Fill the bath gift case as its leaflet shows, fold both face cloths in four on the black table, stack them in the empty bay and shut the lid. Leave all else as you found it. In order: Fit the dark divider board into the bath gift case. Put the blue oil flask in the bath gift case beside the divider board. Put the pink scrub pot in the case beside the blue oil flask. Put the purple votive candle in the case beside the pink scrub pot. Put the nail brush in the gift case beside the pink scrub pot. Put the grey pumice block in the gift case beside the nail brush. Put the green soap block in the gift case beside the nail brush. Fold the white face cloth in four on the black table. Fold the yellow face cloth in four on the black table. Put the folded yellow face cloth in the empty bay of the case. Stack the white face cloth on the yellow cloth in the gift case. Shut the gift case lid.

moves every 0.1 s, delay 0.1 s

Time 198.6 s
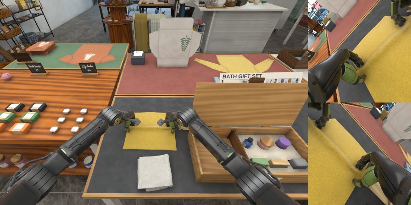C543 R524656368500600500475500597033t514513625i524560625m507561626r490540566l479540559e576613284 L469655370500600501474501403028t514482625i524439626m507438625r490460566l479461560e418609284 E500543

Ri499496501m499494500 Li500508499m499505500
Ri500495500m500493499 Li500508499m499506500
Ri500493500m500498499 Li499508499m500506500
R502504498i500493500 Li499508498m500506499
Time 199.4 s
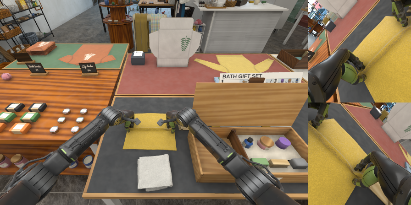C543 R524656368499600500475500597022t514516625i524549625m507556625r490540566l479540559e576613284 L469655370500600501474501403015t515481625i524453624m507449626r490460566l479461560e418609284 E500543

Rt504538486i495484492m498483491l500500497 Lt502474494i497507497m499509494r500500498l500500498
Rt504531488i495485493m498487494r500500497 Lt504461487i495514493m498515490r500500497
R501502499r500500497l501500498 Lt504461484i494516492m498516490l501500497
Rt504532487i495485492m497486493l501501498 Lr500500497l501499497
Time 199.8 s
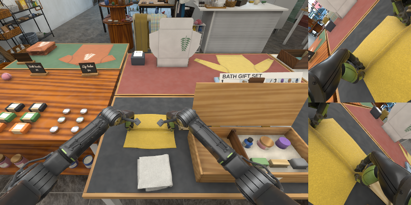C543 R524656368500600500475500597002t515529623i522544624m506547623r490540562l479540556e576613284 L469656369500600500474500403000t515471623i522455624m506455622r490460564l479461558e418609284 E500543

Rt504534486m498485492r500500497l501501498 Lr500500497
R501503498t504535486m498484492l500500498 Lt504464484m498514492r500500497l500500498
Rt504535485r500501497l500500498 Lr500500497l500500498
Rt504536485l500500498 Lt504463484m498513492l500500498
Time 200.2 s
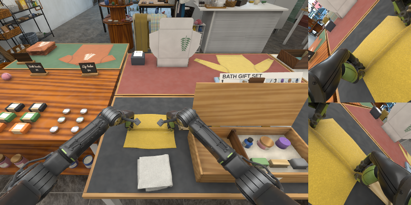C543 R524656368500600500475500597001t516529624i523545624m506545624r490540559l479540553e576613284 L469656369500600500474500403000t516471624i523456624m506457623r490460560l479461555e418609284 E500543

Rm498485490 Lr500499497l500499498
Rr499501498l500501498 L499502499l500499498
R501500498 L499499499t504463484
R501495498i494485492r499501499 L499494499r500499499l500499499
